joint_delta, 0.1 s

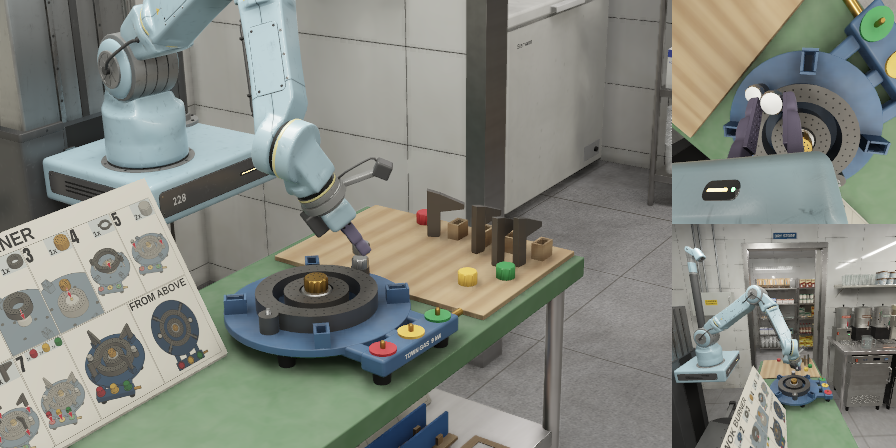R joints 8 50 -17 101 56 56 32, 614 -94 117, 30 45 -84, 83 -55 0, 25. Torso joints 539. Base. Camera 1540 -1277 746, -59 72 -37, 78 62 -4

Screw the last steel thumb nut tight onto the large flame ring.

R550509491480471530485475 B500500500
